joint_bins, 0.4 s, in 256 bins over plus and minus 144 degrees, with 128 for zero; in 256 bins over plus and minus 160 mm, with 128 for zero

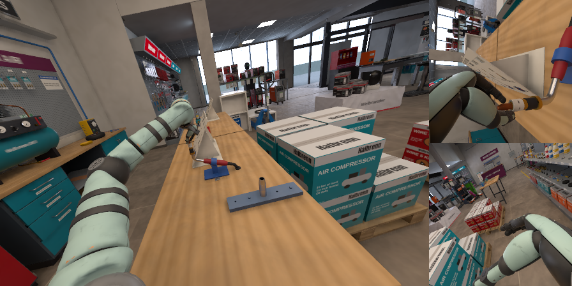R joints 21 105 59 144 -127 108 -62, 385 -243 340, 73 58 -37, 57 -81 -14, 81, tips 13 -10 103, 18 89 104, 3 90 105. L joints 77 100 -43 77 90 -99 42, 526 648 214, -20 47 -86, -92 -40 -1, 9, tips 13 -24 104, 13 -55 105, 5 -36 62. Torso joints 142. Base. Head 47 12. Camera 203 69 437, 59 72 -37, 71 -68 -19

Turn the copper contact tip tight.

128 128 128 128 128 128 128 255 128 128 128 128 128 128 128 128 128 133 121 123 126 121 113 140 27 128 128 128 128 128 128 128 128 128 130 128 128 128 128 128
